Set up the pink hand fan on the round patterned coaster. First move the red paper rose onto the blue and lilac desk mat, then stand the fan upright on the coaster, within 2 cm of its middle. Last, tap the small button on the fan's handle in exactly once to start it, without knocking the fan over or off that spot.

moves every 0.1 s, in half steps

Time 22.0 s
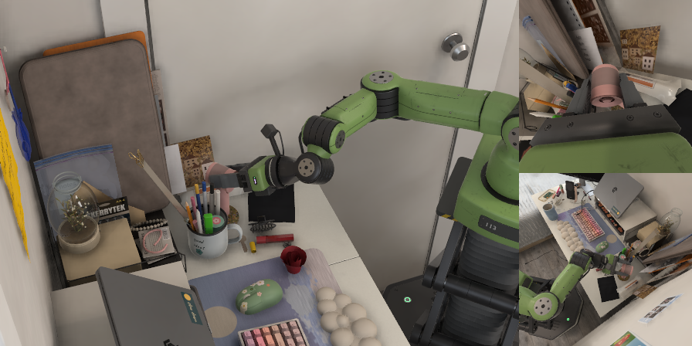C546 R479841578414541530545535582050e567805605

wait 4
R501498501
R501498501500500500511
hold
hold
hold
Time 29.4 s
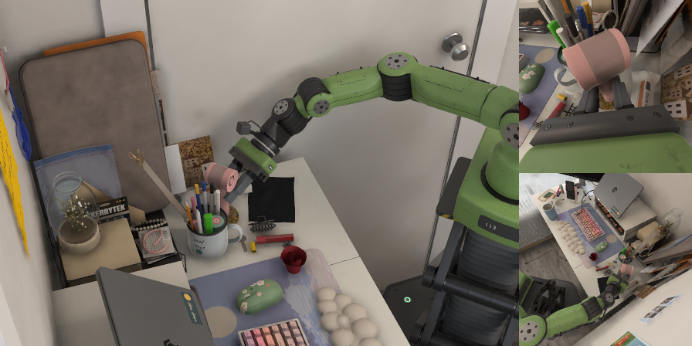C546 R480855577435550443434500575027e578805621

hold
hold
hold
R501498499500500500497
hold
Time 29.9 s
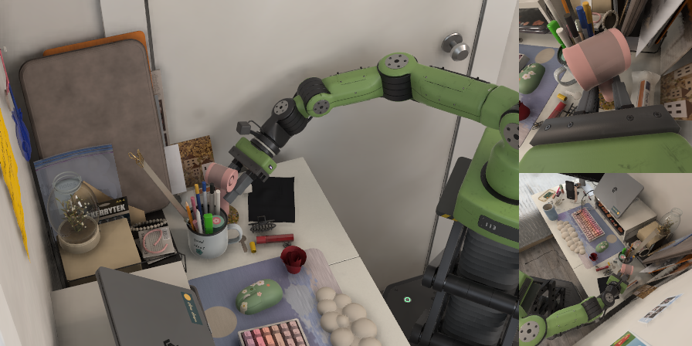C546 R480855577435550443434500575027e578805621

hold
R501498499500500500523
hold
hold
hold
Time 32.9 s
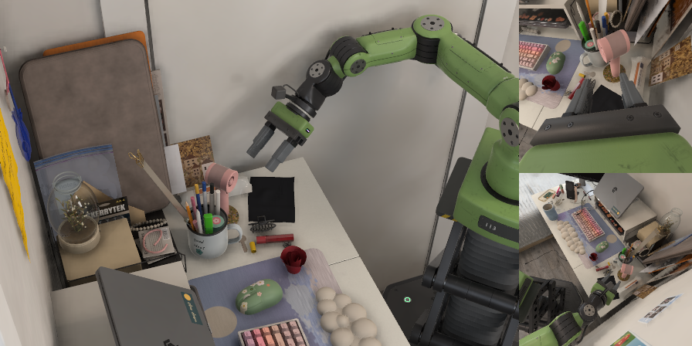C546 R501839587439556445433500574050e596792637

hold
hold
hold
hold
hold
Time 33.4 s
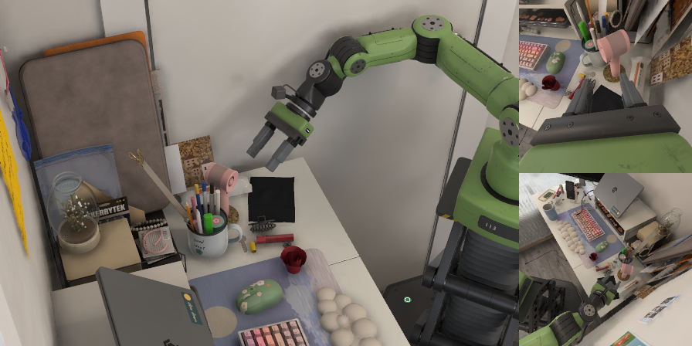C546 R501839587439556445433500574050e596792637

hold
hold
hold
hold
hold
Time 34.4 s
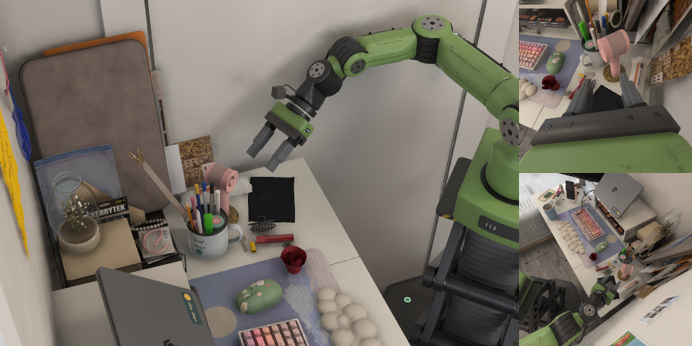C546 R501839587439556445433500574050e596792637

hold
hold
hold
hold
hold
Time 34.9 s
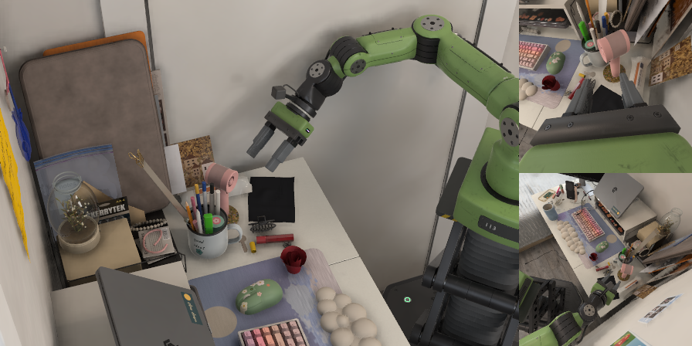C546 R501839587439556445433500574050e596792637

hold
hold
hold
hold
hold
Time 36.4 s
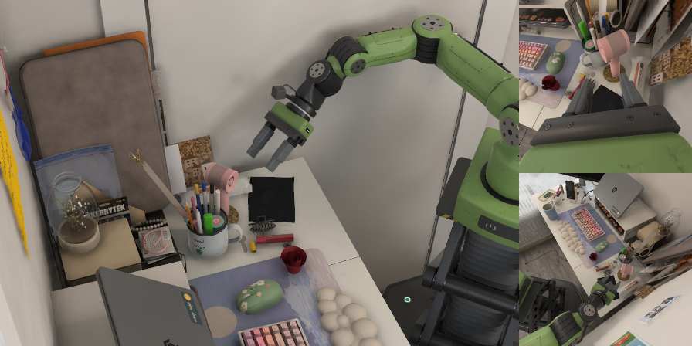C546 R501839587439556445433500574050e596792637

hold
hold
hold
hold
hold
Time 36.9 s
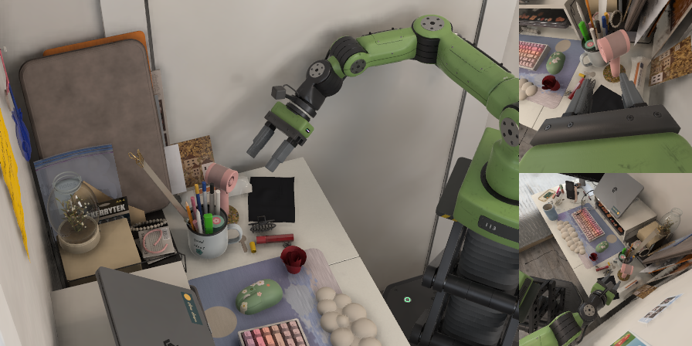C546 R501839587439556445433500574050e596792637

hold
hold
hold
hold
hold
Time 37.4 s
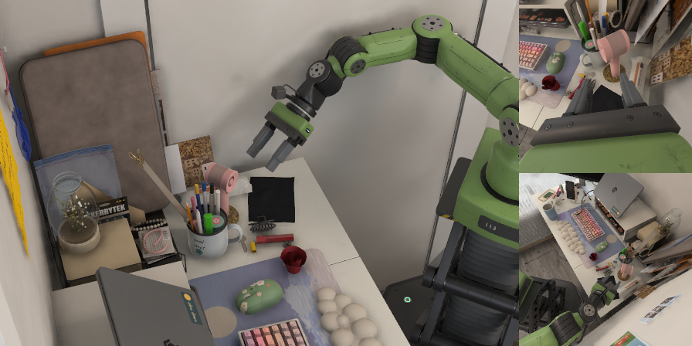C546 R501839587439556445433500574050e596792637

done
